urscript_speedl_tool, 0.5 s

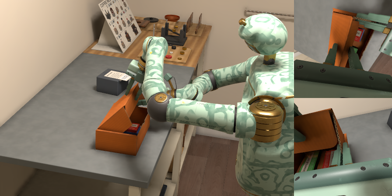R 11 815 1705, -95 26 18, 18 -3 98, 2. L -15 750 1634, -36 93 8, 91 37 -20, 29. Base. Camera 1781, 2 42 91, 100 -5 0

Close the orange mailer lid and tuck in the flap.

speedl(in_tool([-0.001, -0.001, -0.001, 0.00, 0.00, 0.01]), a=5) # right
rq_move(185) # right
speedl(in_tool([0.001, 0.000, 0.001, 0.00, 0.00, 0.00]), a=5) # left
rq_move(193) # left
set_base([0.000, 0.000, 0.000])
